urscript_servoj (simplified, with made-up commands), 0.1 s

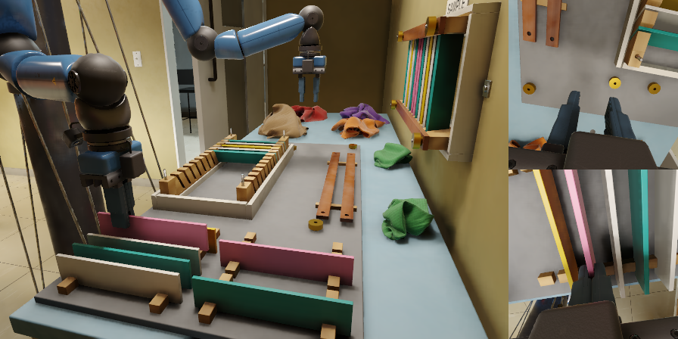R joints 22 -17 107 0 -90 -22, 307 -307 76, 0 0 -100, 0 -100 0, 5. L joints 15 18 88 0 -107 -105, 527 339 194, 0 0 -100, -100 0 0, 32. Torso joints 831. Base. Camera 667 -728 328, -28 90 -32, 96 28 -3
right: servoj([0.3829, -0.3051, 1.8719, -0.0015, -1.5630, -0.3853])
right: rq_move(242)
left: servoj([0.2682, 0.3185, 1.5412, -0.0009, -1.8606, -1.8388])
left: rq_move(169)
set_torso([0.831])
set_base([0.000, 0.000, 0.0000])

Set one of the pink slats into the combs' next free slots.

right: servoj([0.3639, -0.3167, 2.0209, 0.0155, -1.7046, -0.3642])
right: rq_move(255)
